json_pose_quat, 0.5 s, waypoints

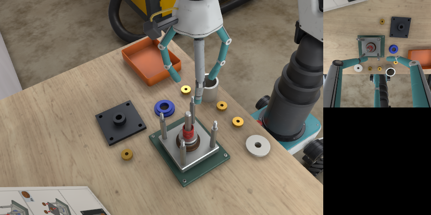R 523 61 175, -1 0 -100, -49 -87 1, 67, tips 0 -40 200, 35 20 199, -34 19 199. Camera 750 373 594, -26 -56 -79, -86 51 -8
{"arm": {"position": [0.523, 0.061, 0.175], "rotation": [0.002, 0.967, -0.253, -0.005], "gripper": 0.067, "thumb": [0.000, -0.040, 0.200], "index": [0.035, 0.020, 0.199], "middle": [-0.034, 0.019, 0.199]}}

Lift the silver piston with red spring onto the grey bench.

{"arm": {"position": [0.564, 0.095, 0.167], "rotation": [0.000, 0.967, -0.253, -0.001], "index": [0.034, 0.020, 0.199], "middle": [-0.034, 0.020, 0.199]}}
